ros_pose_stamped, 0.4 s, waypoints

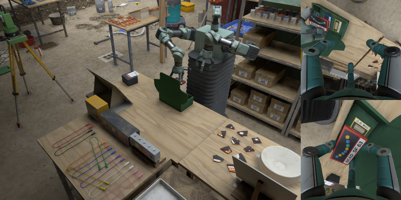R 486 0 979, 0 -1 -100, 100 1 0, 59, tips 0 -47 147, 27 19 145, -26 19 146. L 432 188 1146, 11 -8 -99, -81 57 -14, 86, tips 0 51 147, 44 -26 146, -44 -26 146. Base. Camera 1774 1049 2030, -55 -59 -60, -71 70 -4
right_pose: {position: {x: 0.4861, y: 0.0002, z: 0.9790}, orientation: {x: 0.704, y: 0.710, z: -0.004, w: 0.002}}
right_gripper: {position: 0.0590}
right_thumb: {thumb_x: 0.0000, thumb_y: -0.0469, thumb_z: 0.1465}
right_index: {index_x: 0.0270, index_y: 0.0187, index_z: 0.1453}
right_middle: {middle_x: -0.0264, middle_y: 0.0192, middle_z: 0.1455}
left_pose: {position: {x: 0.4318, y: 0.1879, z: 1.1464}, orientation: {x: -0.459, y: 0.886, z: -0.062, w: 0.033}}
left_gripper: {position: 0.0861}
left_thumb: {thumb_x: 0.0000, thumb_y: 0.0511, thumb_z: 0.1467}
left_index: {index_x: 0.0437, index_y: -0.0259, index_z: 0.1465}
left_middle: {middle_x: -0.0442, middle_y: -0.0260, middle_z: 0.1464}
base: {forward: 0.0000, left: 0.0000, turn_left: 0.000}

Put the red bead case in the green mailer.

right_pose: {position: {x: 0.5213, y: 0.0014, z: 0.8673}, orientation: {x: 0.707, y: 0.707, z: -0.001, w: 0.002}}
right_gripper: {position: 0.0436}
right_thumb: {thumb_x: 0.0000, thumb_y: -0.0229, thumb_z: 0.1416}
right_index: {index_x: 0.0257, index_y: 0.0038, index_z: 0.1428}
right_middle: {middle_x: -0.0235, middle_y: 0.0032, middle_z: 0.1415}
left_pose: {position: {x: 0.4314, y: 0.1872, z: 1.1466}, orientation: {x: -0.459, y: 0.886, z: -0.061, w: 0.033}}
left_gripper: {position: 0.0856}
left_thumb: {thumb_x: 0.0000, thumb_y: 0.0508, thumb_z: 0.1467}
left_index: {index_x: 0.0436, index_y: -0.0262, index_z: 0.1462}
left_middle: {middle_x: -0.0443, middle_y: -0.0260, middle_z: 0.1463}
base: {forward: 0.0001, left: 0.0000, turn_left: 0.000}
